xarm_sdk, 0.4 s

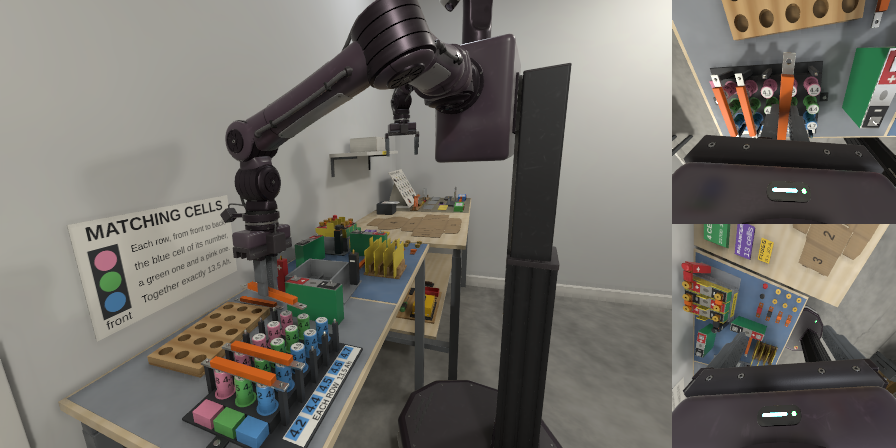R 380 -319 404, 0 0 -100, -82 -57 0, 110. L 329 560 158, -2 5 -100, -1 -100 -5, 14. Base. Camera -102 951 407, 54 -81 -22, -84 -54 -5
right.set_servo_cartesian([380.4, -318.7, 404.3, 179.8, 0.1, -54.9])
right.set_gripper_position(850)
left.set_servo_cartesian([328.7, 560.5, 158.1, -177.2, 1.2, -0.3])
left.set_gripper_position(107)
base.move(0.0, 0.0, 0.0)

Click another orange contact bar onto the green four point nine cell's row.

right.set_servo_cartesian([381.0, -318.7, 404.1, 179.7, 0.1, -55.0])
left.set_servo_cartesian([293.0, 595.7, 117.6, -178.0, 4.8, 8.3])
left.set_gripper_position(0)
